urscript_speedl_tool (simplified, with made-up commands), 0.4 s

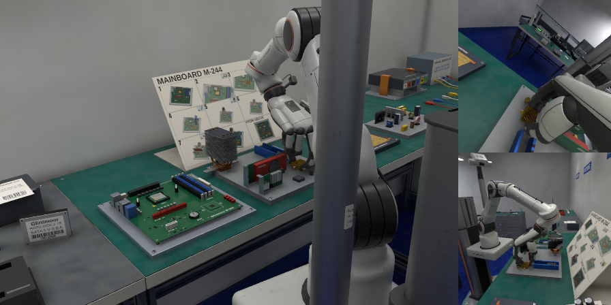R 186 511 1176, 0 100 0, 62 0 -78, 35, tips 22 39 177, 34 95 178, 9 95 178, -14 58 85, -30 57 77. Base. Camera 534, -1 38 93, 100 4 0

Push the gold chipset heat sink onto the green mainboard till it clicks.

speedl(in_tool([-0.034, 0.002, -0.137, 0.00, 0.00, 0.00]), a=5)
rq_move(217)
set_thumb([0.000, 0.000, 0.000])
set_index([0.000, 0.000, 0.000])
set_middle([0.000, 0.000, 0.000])
set_ring([-0.002, 0.002, -0.008])
set_little([-0.002, 0.003, -0.008])
set_base([0.000, 0.000, 0.000])
